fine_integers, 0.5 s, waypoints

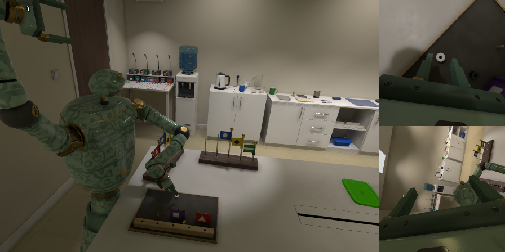R 207 -246 894, 25 95 -21, 46 -31 -84, 110. L 413 101 64, 35 40 -85, 75 -66 0, 37. Base. Camera 901 -795 901, -38 83 -40, 90 43 3
20724,-24629,89421,-18012,-2620,-5742,11000,41345,10136,6438,-25643,-11676,-7423,3680,0,0,0

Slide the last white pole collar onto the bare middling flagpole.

20742,-24641,89416,-18014,-2618,-5741,11000,42233,11223,2477,-25642,-11683,-7423,3680,3,0,5
